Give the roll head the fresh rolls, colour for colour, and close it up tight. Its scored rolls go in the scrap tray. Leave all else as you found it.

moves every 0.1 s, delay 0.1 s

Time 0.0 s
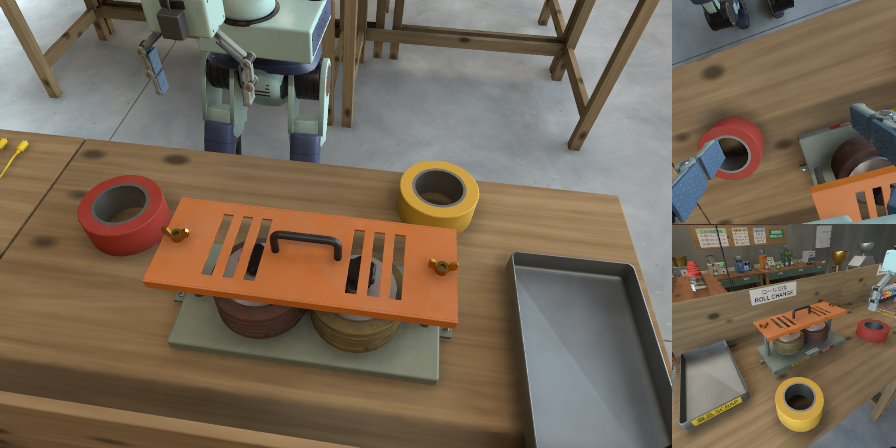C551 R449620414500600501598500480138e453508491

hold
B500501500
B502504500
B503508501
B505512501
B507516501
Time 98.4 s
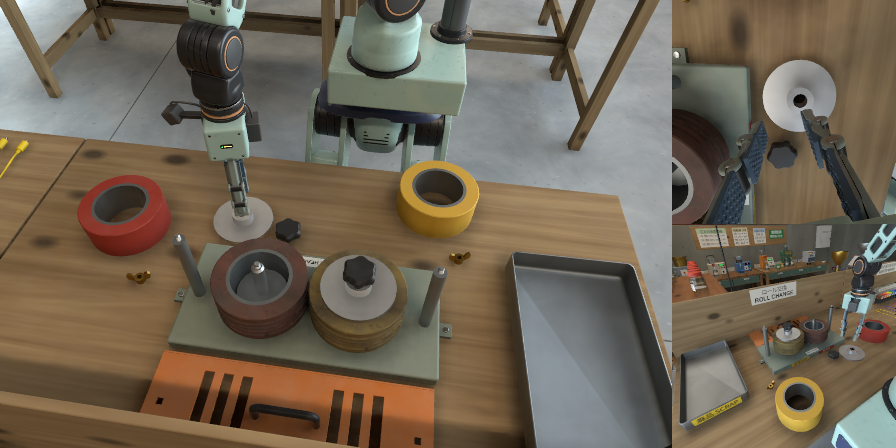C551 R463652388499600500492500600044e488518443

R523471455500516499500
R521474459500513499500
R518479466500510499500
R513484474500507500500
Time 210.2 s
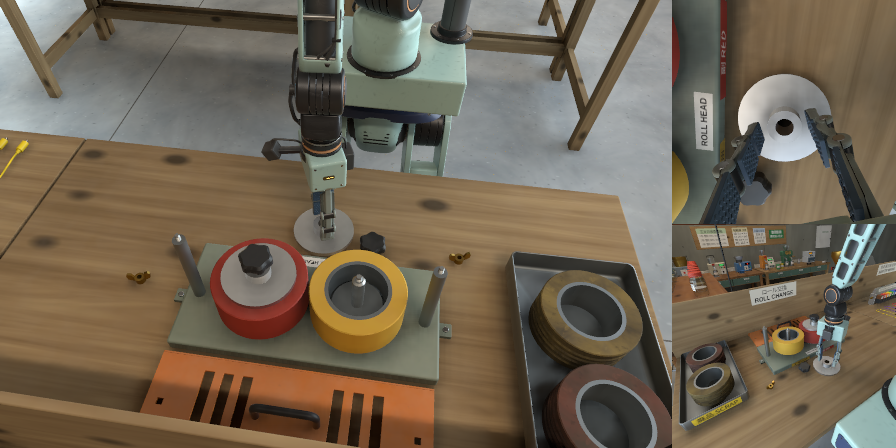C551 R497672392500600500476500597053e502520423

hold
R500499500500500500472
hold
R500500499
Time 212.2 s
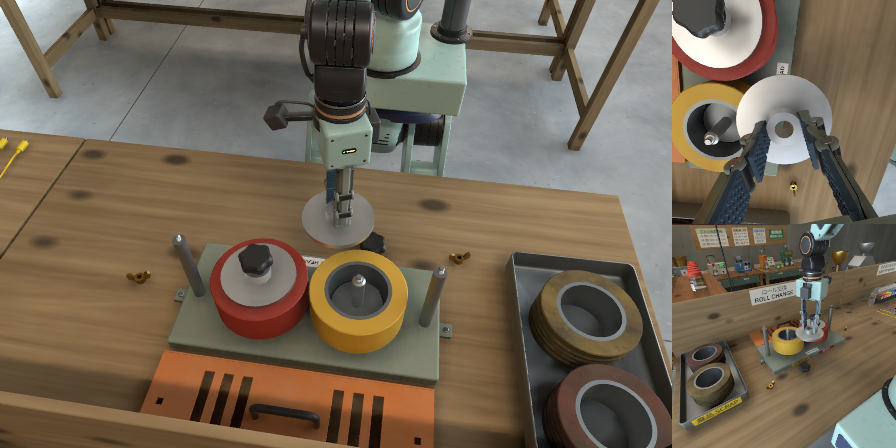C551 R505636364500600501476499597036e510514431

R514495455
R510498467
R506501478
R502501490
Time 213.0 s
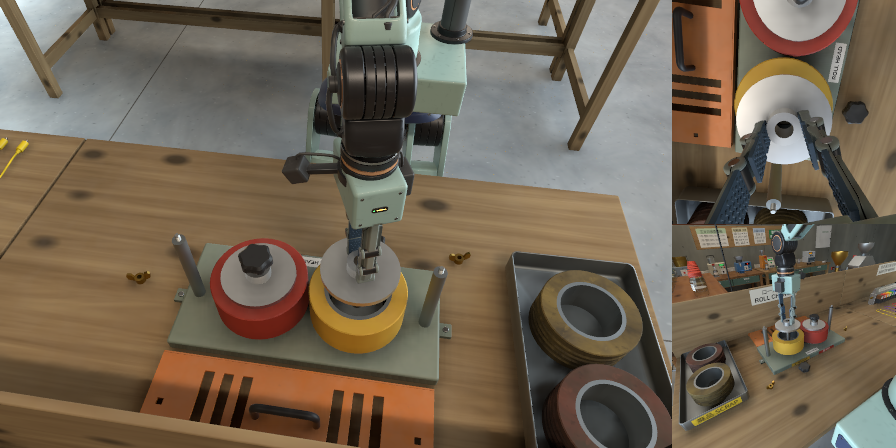C551 R511636344500600500476500597036e508520420

R499509500
R499511500
R500511500
R500511501
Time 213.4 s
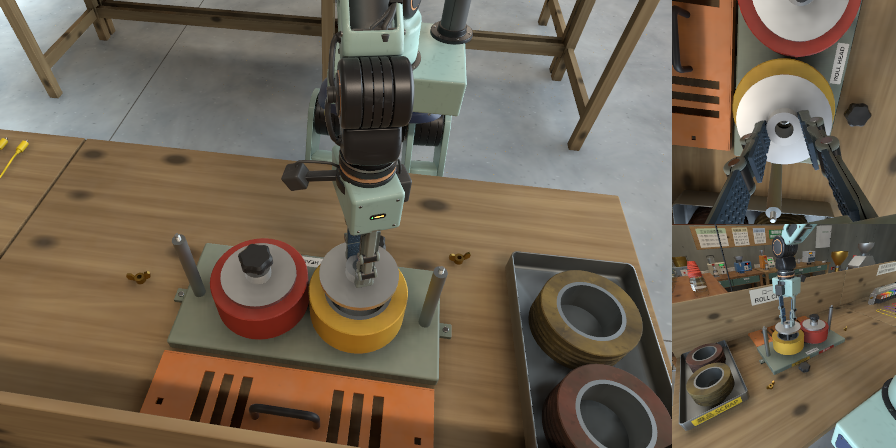C551 R511639344500600500476500597036e508522418

R500512500
R500511499
R500511500
R500511500
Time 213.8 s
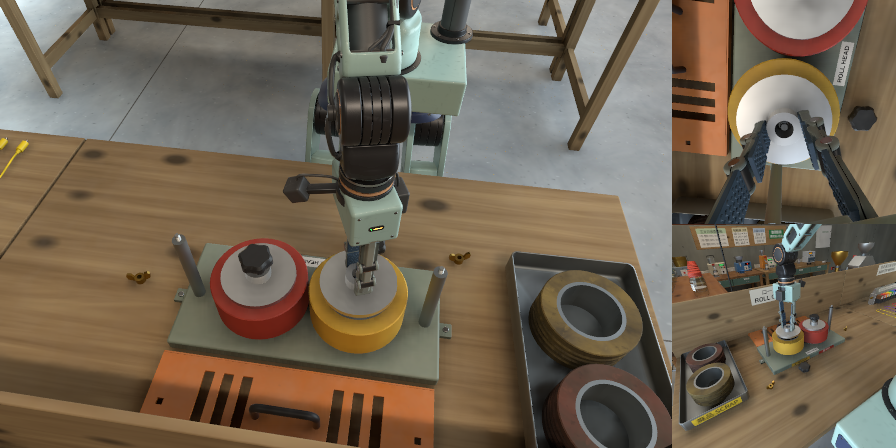C551 R511645344500600500476499597036e507524415

R500509500
R500505500
hold
hold
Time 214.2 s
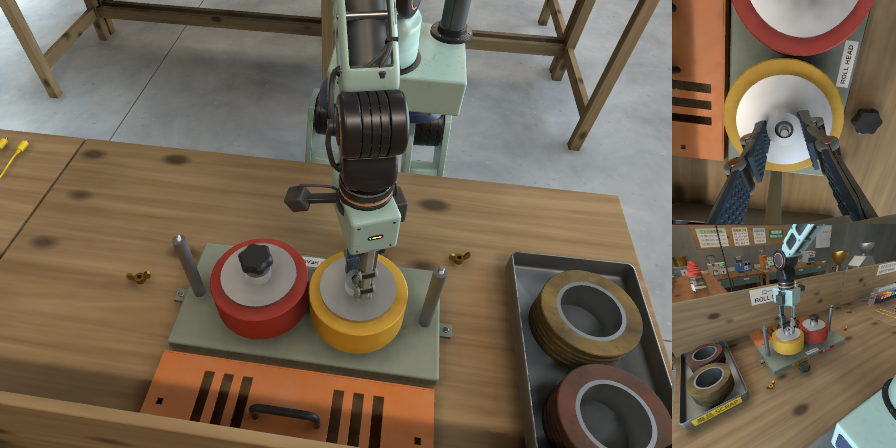C551 R511648344500600500476500597036e507525414

R500500500
hold
hold
hold
R500499500
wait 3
R500500500500500500517
hold
hold
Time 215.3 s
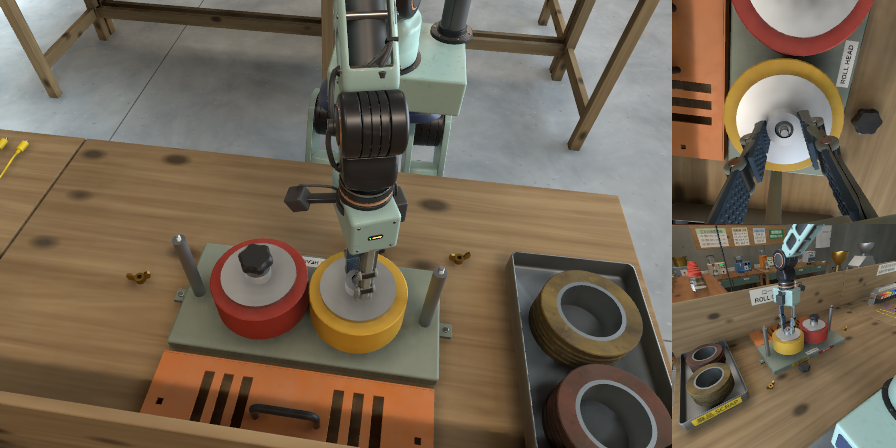C551 R511648344500600500476500597042e507525414

hold
R500498500
R500488500
R500478502500499500500
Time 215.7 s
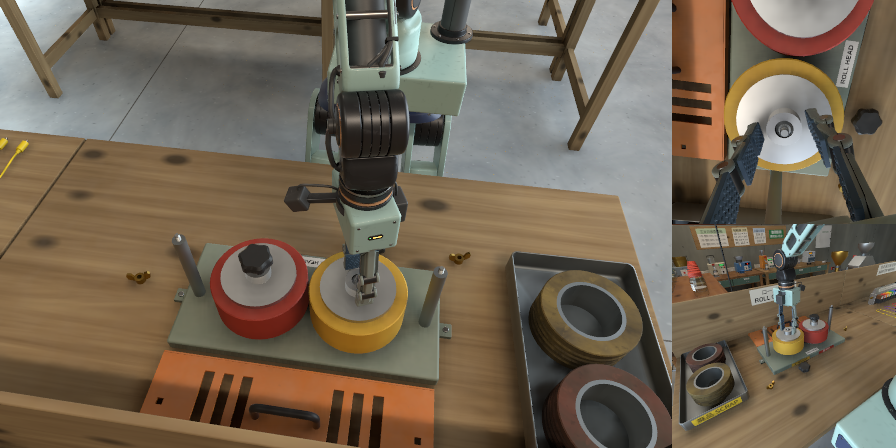C551 R511647344500600500476500597053e507524415

R501475506500496500500
R503481512500492500508
R505492521500486500500
R507505531500480500500
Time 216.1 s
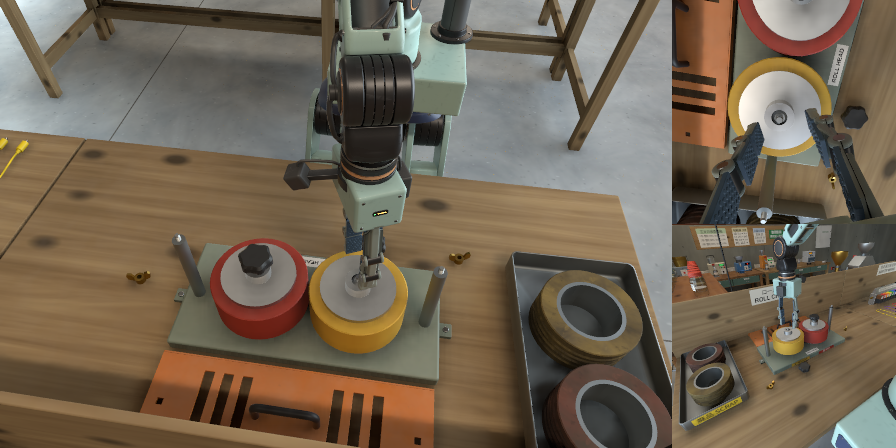C551 R512638348500600500468500595057e508519423

R509517540500472500500
R511525546500465500500
R512529549501461500500
R512531546501461500500
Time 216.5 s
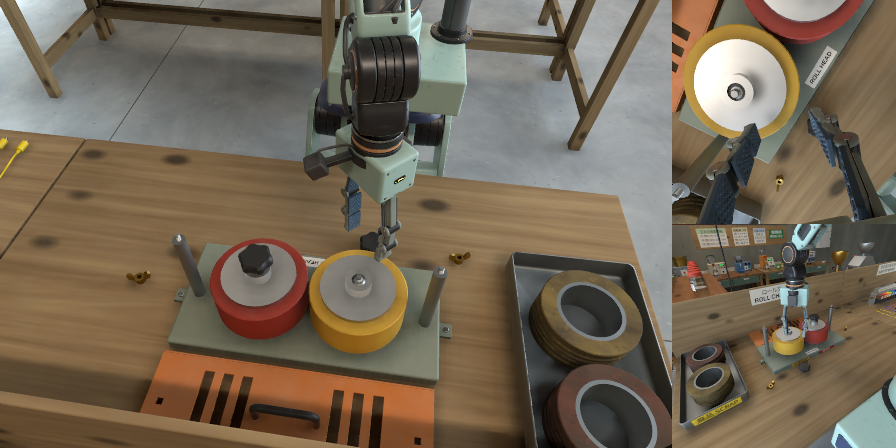C551 R516646366500600499430500571061e508515430

R509533536500468500500
R506533525500476500500
R504529514501484500500
R502522506501491500500
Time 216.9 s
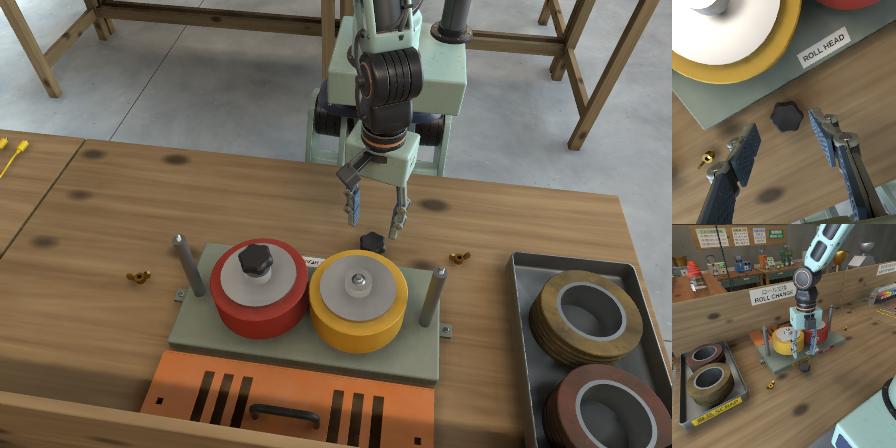C551 R520660380500600500406500533062e506517426

R500511502
R500503501500499500500
hold
hold
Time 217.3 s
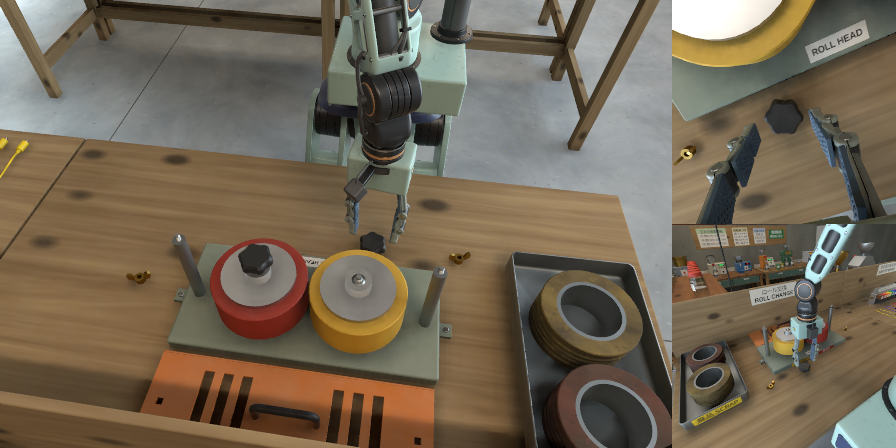C551 R520664381500600500404500528061e505519424

R500511500
R500521500
R500523500
R500518499
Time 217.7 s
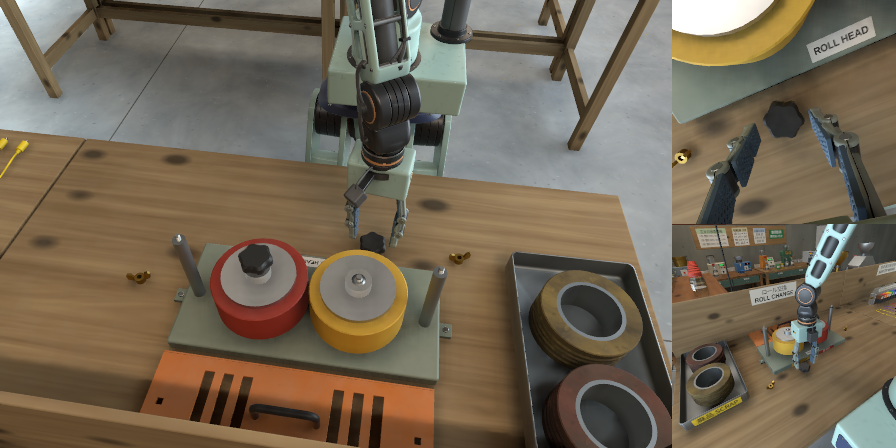C551 R520670381500600500404500528062e505523418

R500510500
hold
hold
R500500500500499500475
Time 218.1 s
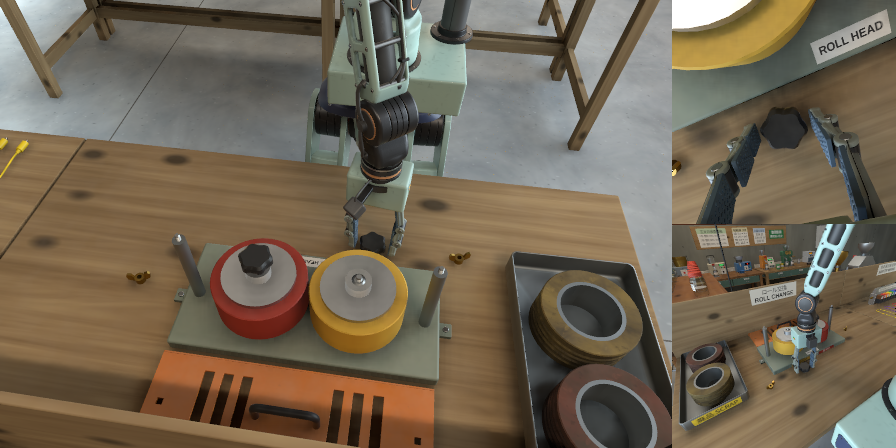C551 R520674381500600500404500528062e506524415

R500500500
hold
hold
hold
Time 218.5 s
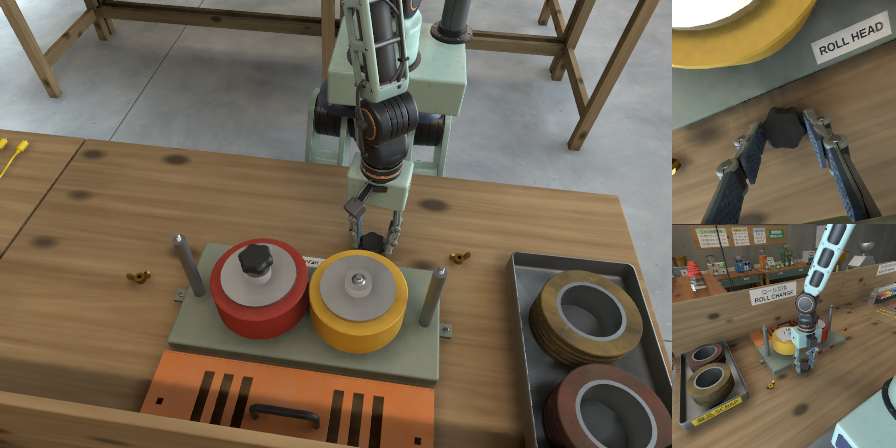C551 R520674381500600500404500527047e505524415

hold
hold
hold
R500490500
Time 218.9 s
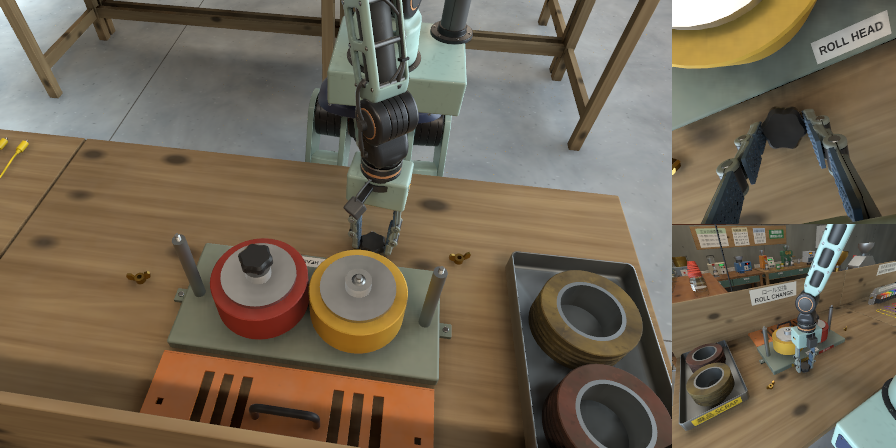C551 R520674381500600500404500527047e505524415

R500478499500499500500
R498463496500495500500
R497453490500491500500
R494449482500488500500
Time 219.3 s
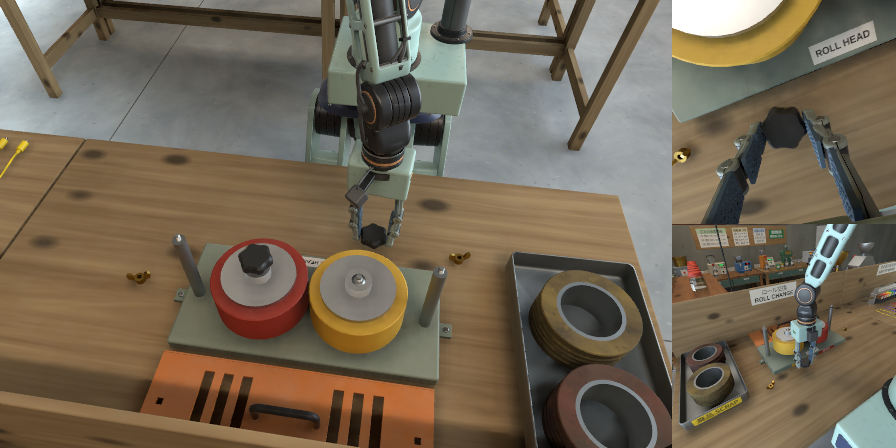C551 R520662380500600500403500522047e504517428

R492451473500486500500
R489458462501485500500
R487466456501485500500e481510492
R487477457500488500500e471517485
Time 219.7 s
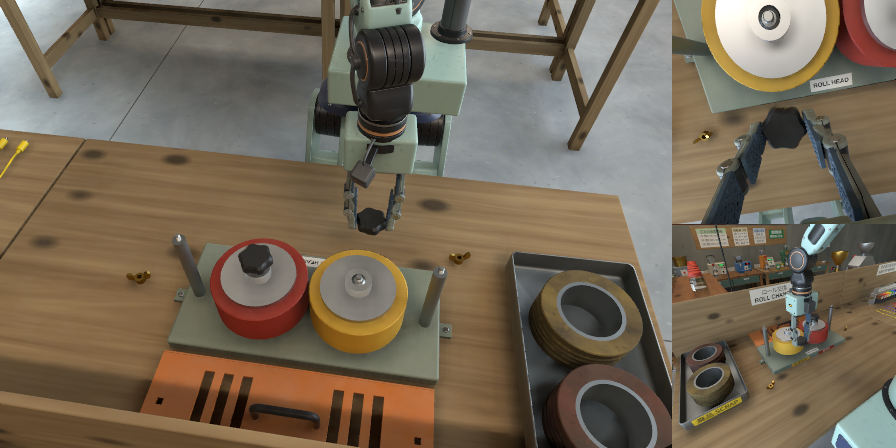C551 R516642367500600500400500502047e500517432

R488485461499491500500e469521483
R490491469499495500500e475519484
R493495478500497500500
R497498489
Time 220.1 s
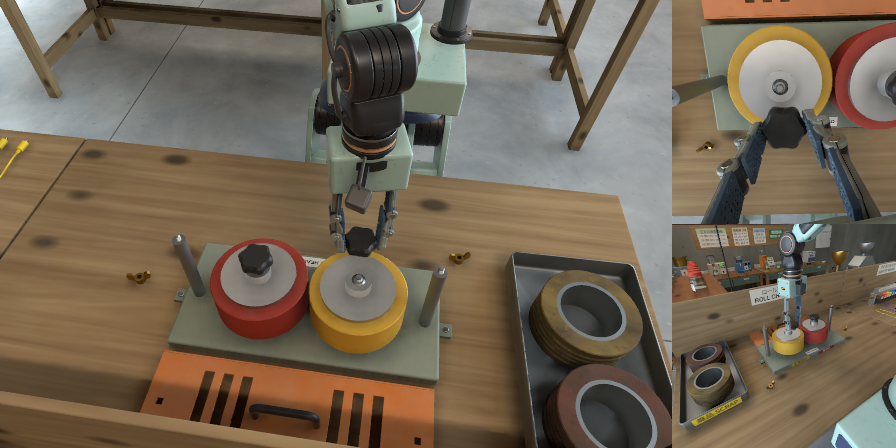C551 R511636352500600500400500490047e490524425

hold
R500500500499500500500
hold
hold
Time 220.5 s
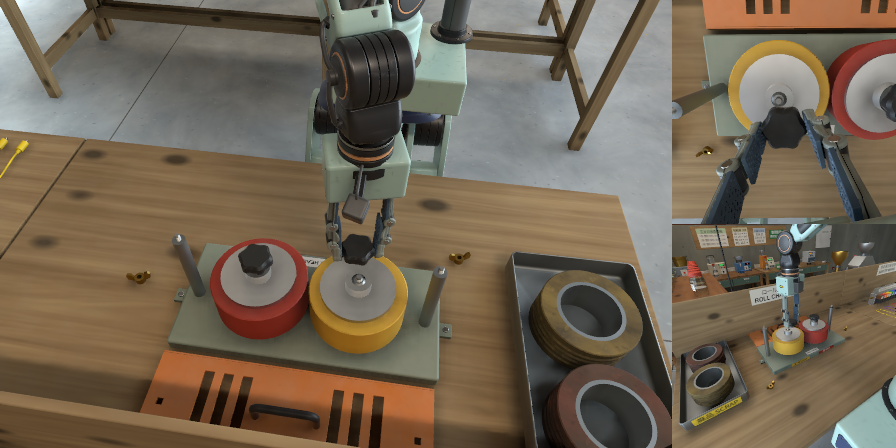C551 R510636350500600500401500489047e489525425

R501501497
R502502494
R502503491
R502504491
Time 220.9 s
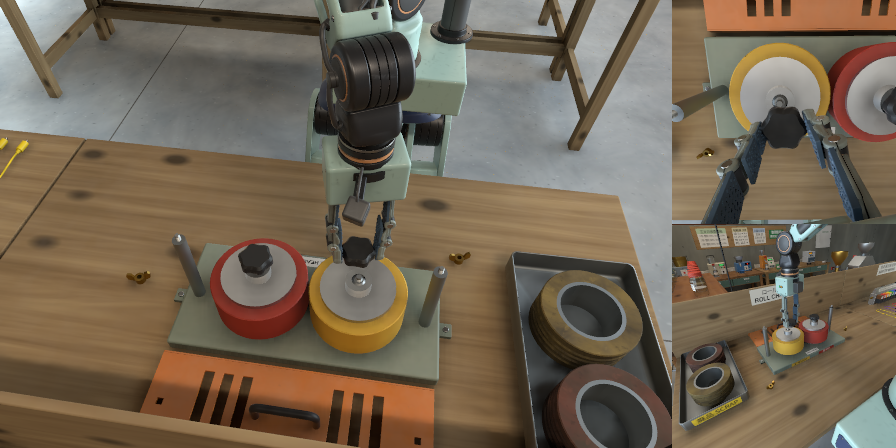C551 R511636348500600500401500489047e489526423

R501504492
R501504493
R501504495
R501505498
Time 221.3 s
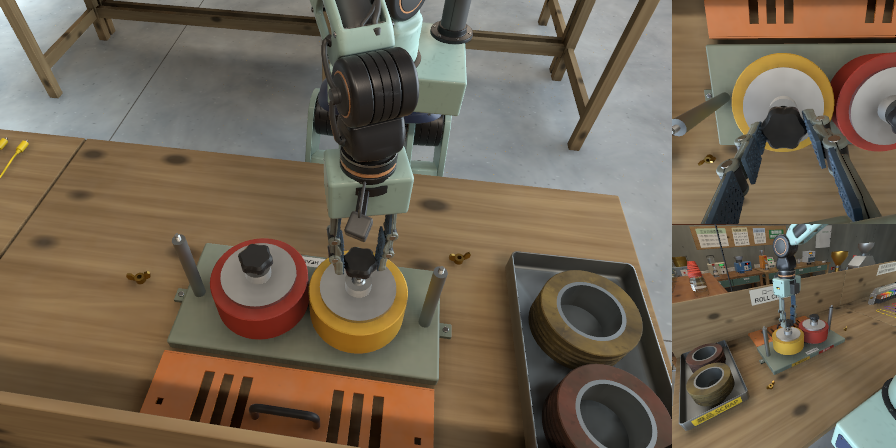C551 R511638345500600500401500489047e489528420

R500505500
R500504500
R500504500
R500504500
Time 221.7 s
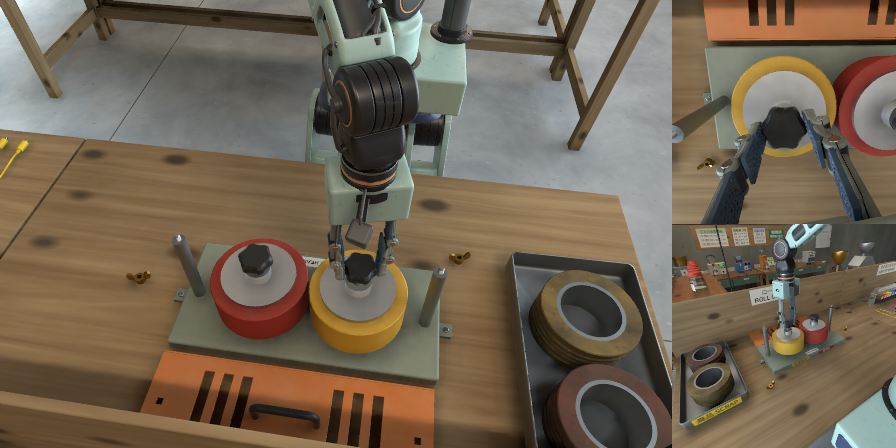C551 R511640344500600500401500489047e489529419

R500504500
R500503500
hold
hold
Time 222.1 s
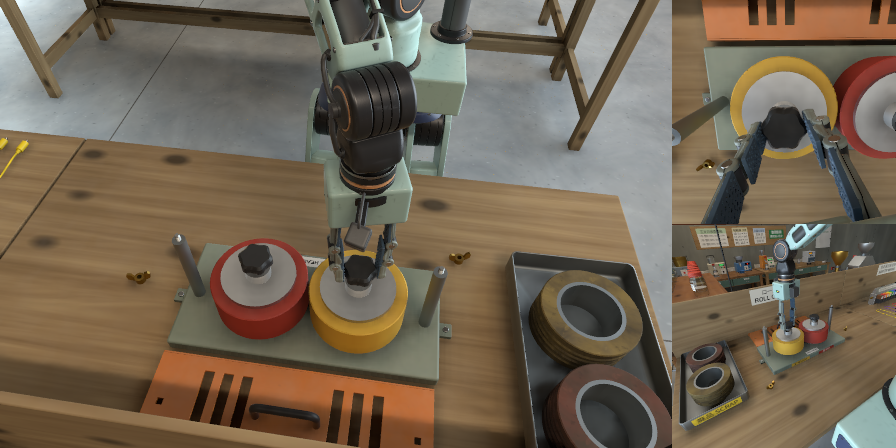C551 R511641344500600500401500489047e488529418

hold
R500503500500524500500
R500503500500549499500
R500503500500558499500
R500503500500559499500
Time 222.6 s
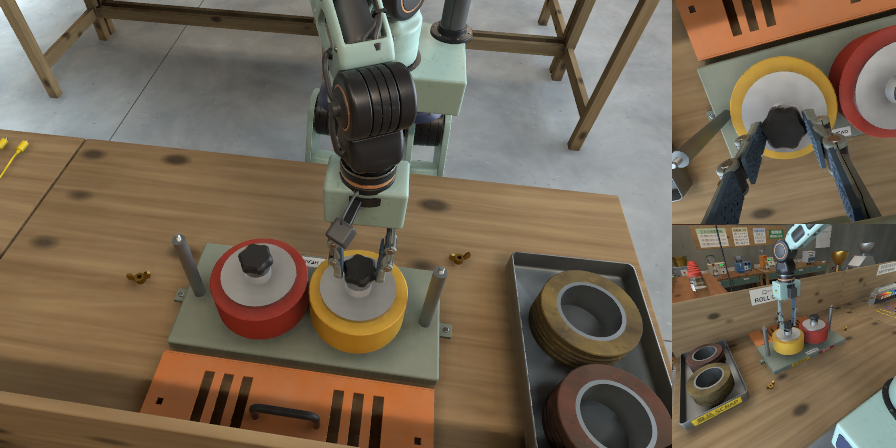C551 R511641344500600500406500534047e494527418

R500503500500559499500
R500503500500560499500
R500503500500559499500
R500503500499559499500
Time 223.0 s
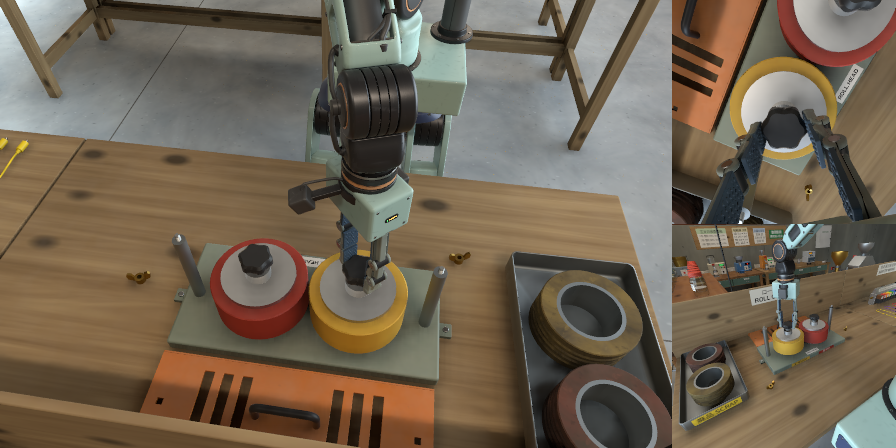C551 R511641344499600500465500594047e502524417

R500503500499560499500
R500503500499560499500
R500502500499559499500
R500502500499559499500
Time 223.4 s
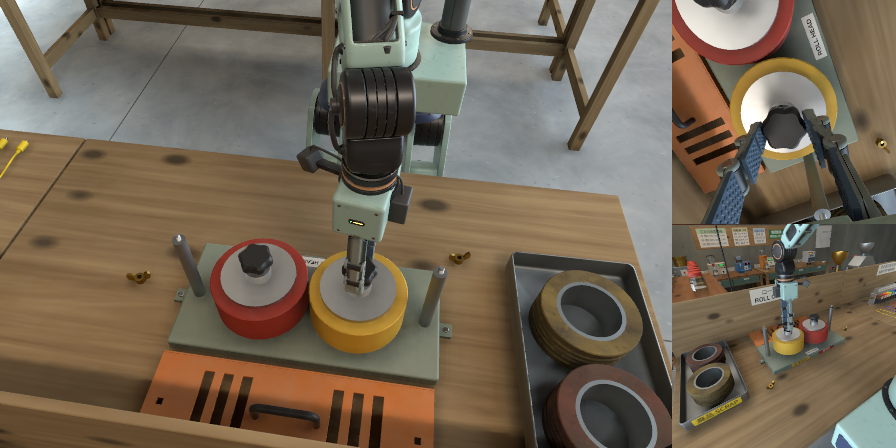C551 R511641344499600501550500587047e509522417

R500502501499560499500
R500502501499559499500
R500502501499559499500
R500502501499559499500
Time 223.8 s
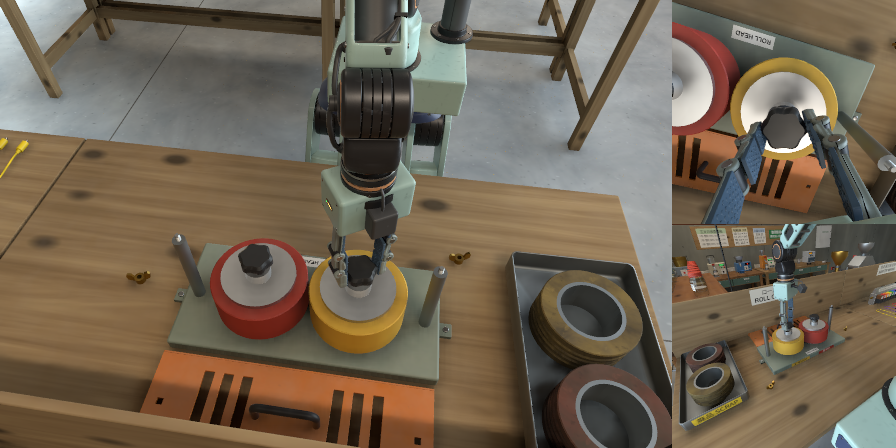C551 R511641344500600501599500517047e516521416

R501502501499559499500
R501502501499560499500
R501502501499559499500
R501502501499559499500
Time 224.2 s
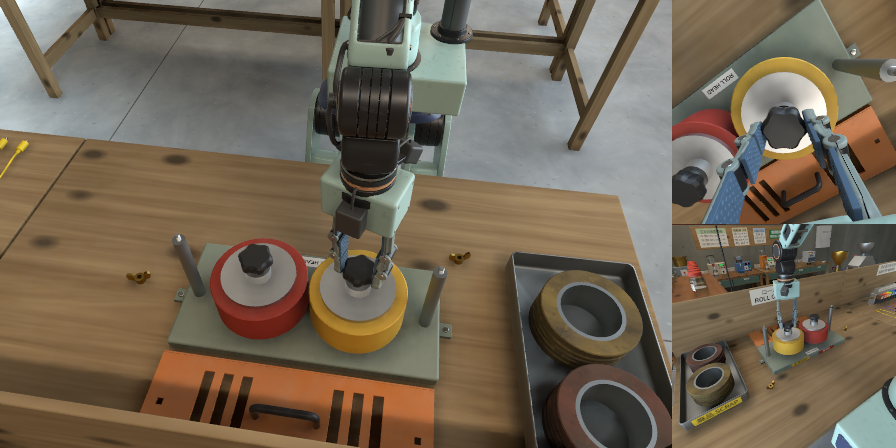C551 R511641344500600501576501435047e522521415

R501502500499559499500
R501502500499559499500
R501502500499559499500
R501502500499558499500
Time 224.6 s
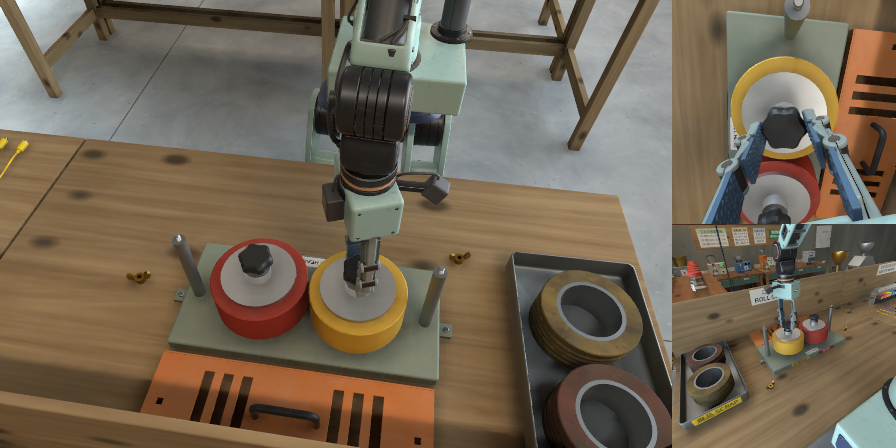C551 R511641344500600501499501400047e528521414

R501502500499559499500
R501502500499560499500e511501500
R501502500499559499500
R501502500499559499500
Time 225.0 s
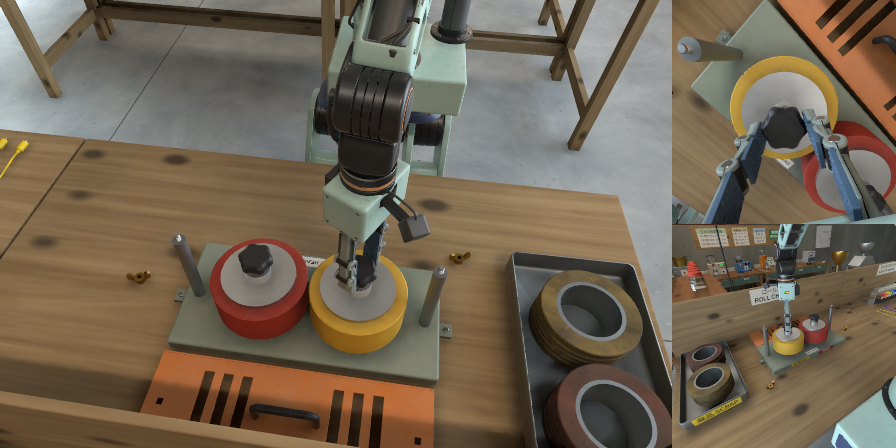C551 R511641344500600501423500437047e533522414

R501502500499559499500
R501502500499555500500
R501502500499535500500
R501502500499513500515
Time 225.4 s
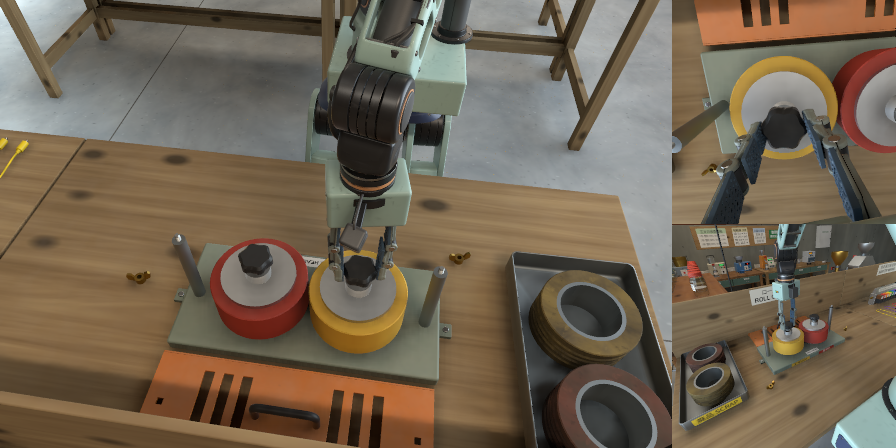C551 R511641344500600500401500512047e539524413

hold
hold
R500499500
hold
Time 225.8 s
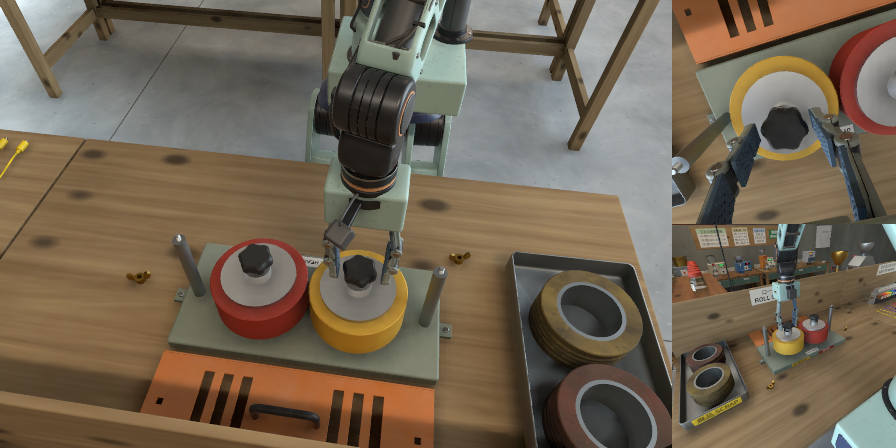C551 R511642344500600500401500517062e540524413

hold
hold
R500500500500475500500
R500500500500451500500
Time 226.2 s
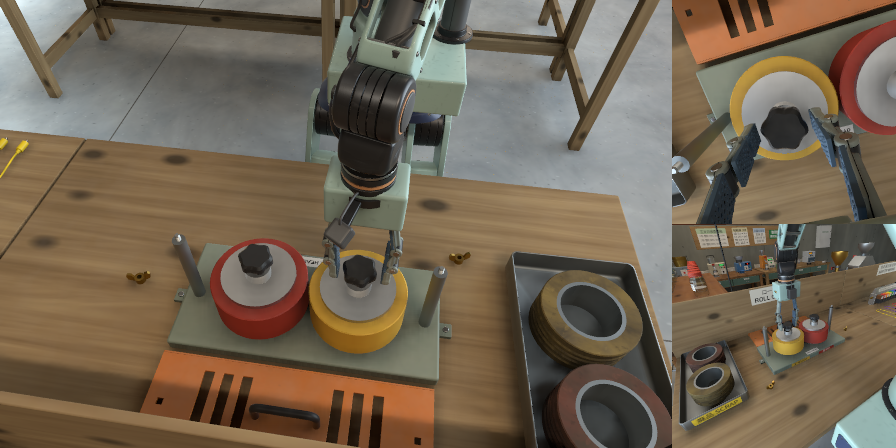C551 R511642345500600500400500502062e538523413

R499500500500442500500
R500500500500440501500
R500500499500440501500
R500500500500441500500
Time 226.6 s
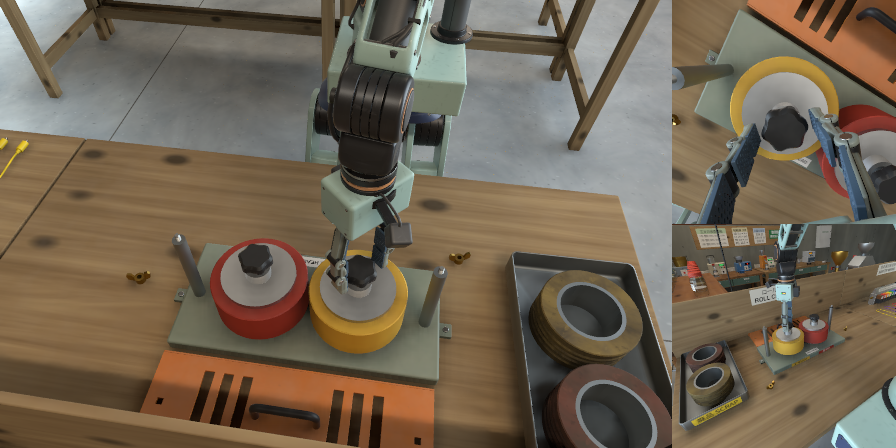C551 R511642344500600500436500424062e532522414

R500500500500441500500
R500500500500441500500
R500500500500441500500
R499500500500440500500
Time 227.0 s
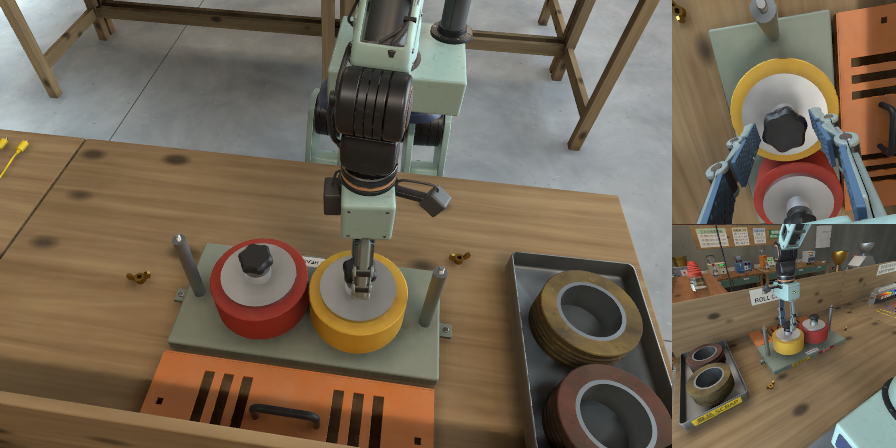C551 R511642344500600500519500402062e525521415

R500500500499440501500
R500499500499441501500
R500500500500441500500
R500500500501440500500
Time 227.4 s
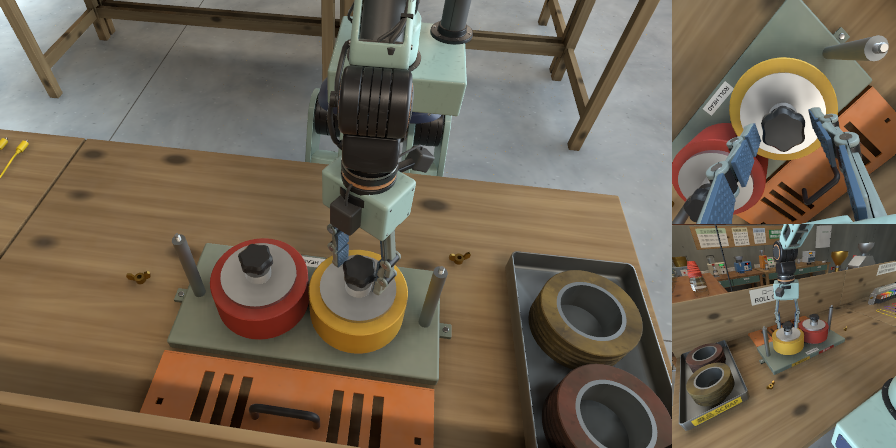C551 R511642344500600500588500453062e519521416

R500501500500440501500
R500500500499440501500
R500500500500441500500
R499500500500441500500
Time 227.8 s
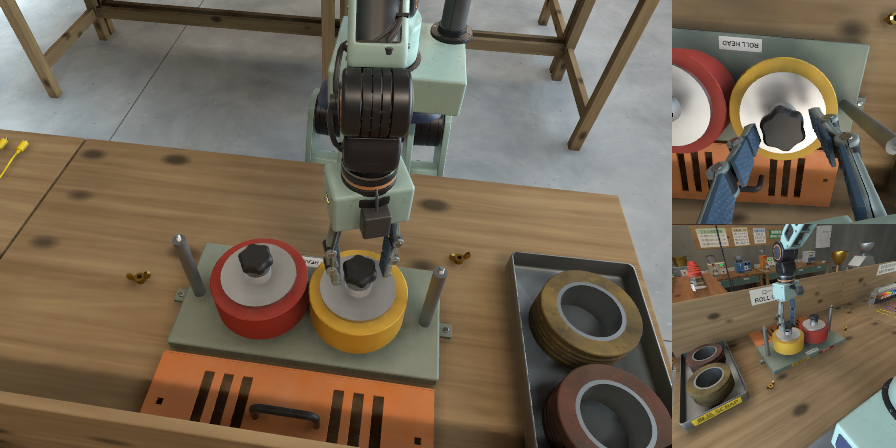C551 R511642344500600500592500540062e513521417

R500500500500441501500e481503502
R500500501500441501500
R500500500500440500500
R500500500500441500500
